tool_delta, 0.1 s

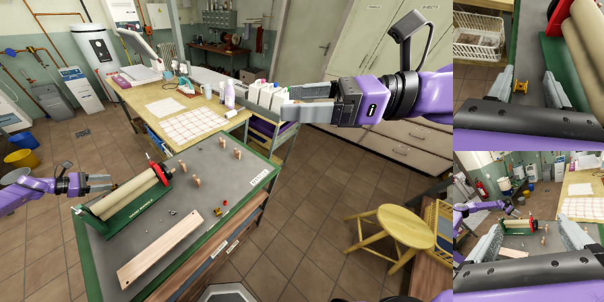R 127 133 277, -88 25 40, 43 5 90, 94. L -528 562 388, 65 58 50, 61 0 -79, 51. Base. Camera 1502, 0 69 72, 100 0 0

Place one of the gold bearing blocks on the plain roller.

R500500500 L495498504501500499500 B500500500
